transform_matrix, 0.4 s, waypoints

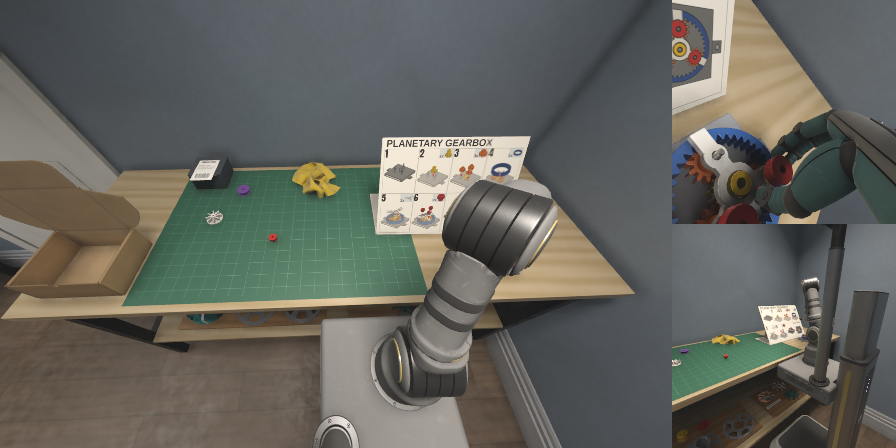R 325 -355 62, -1 1 -100, 14 -99 -1, 29, tips 12 19 105, 20 60 106, 5 60 106. Base. Camera 14 156 616, 61 -2 -79, -4 -100 0
matrix: 0.990 0.142 -0.009 0.325 0.143 -0.990 0.008 -0.355 -0.008 -0.010 -1.000 0.062; gripper: 0.029; thumb: 0.012 0.019 0.105; index: 0.020 0.060 0.106; middle: 0.005 0.060 0.106
base: 0.000 0.000 0.000

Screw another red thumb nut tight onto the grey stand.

matrix: 0.749 0.662 -0.009 0.324 0.662 -0.749 0.005 -0.357 -0.004 -0.009 -1.000 0.064
